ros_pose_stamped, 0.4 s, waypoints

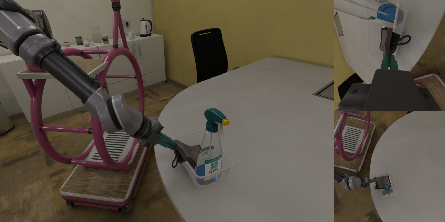R 567 586 86, -40 54 -74, 44 -60 -67, 4. Camera 1045 665 515, -84 -16 -51, -16 99 -5
pose: {position: {x: 0.5666, y: 0.5863, z: 0.0862}, orientation: {x: -0.888, y: -0.289, z: 0.114, w: 0.340}}
gripper: {position: 0.0041}

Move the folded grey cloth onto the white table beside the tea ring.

pose: {position: {x: 0.5686, y: 0.5833, z: 0.1116}, orientation: {x: -0.887, y: -0.291, z: 0.111, w: 0.341}}
gripper: {position: 0.0000}
